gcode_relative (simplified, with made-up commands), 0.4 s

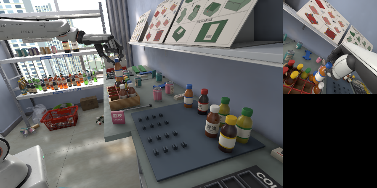R 669 41 1108, 40 -20 -89, 80 -40 45, 21, tips 21 42 177, 33 84 178, 9 84 177, -14 61 80, -31 59 72. Base. Camera 291 -667 1219, 55 74 -39, 78 -63 -8

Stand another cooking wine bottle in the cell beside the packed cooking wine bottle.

G91 G1 X0.0 Y0.0 Z-46.8 A1.0 B0.3 C0.0 S5.6
